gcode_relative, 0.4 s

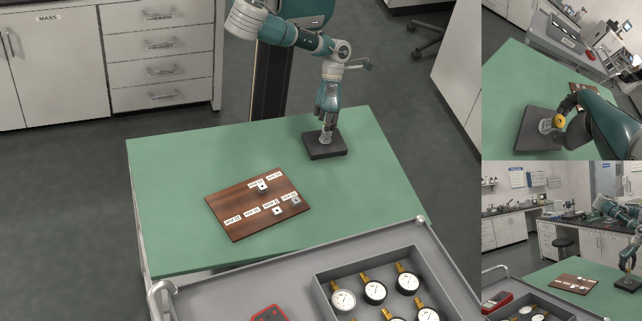R 466 -2 916, -1 0 -100, 93 -36 -1, 34, tips 15 22 124, 23 71 125, 7 72 125, -10 41 63, -22 40 58. Base. Camera 1762 -693 2351, -63 20 -75, 25 97 5

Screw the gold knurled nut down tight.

G91 G1 X-0.9 Y-2.4 Z0.6 A-0.1 B-0.1 C44.9 S33.7
M100 (ring) 0.0 0.5 1.1
